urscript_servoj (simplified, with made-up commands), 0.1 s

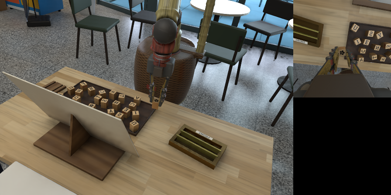R joints -17 8 34 91 0 47 9, 550 161 121, -1 0 -100, 15 -99 0, 25. Torso joints 180. Base. Camera 1265 405 668, -75 -30 -59, -42 90 7
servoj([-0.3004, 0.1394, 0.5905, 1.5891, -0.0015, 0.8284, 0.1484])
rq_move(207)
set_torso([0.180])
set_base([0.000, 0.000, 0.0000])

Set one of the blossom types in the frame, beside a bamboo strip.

servoj([-0.3598, 0.2285, 0.5559, 1.4873, 0.0022, 0.8718, -0.2039])
rq_move(255)
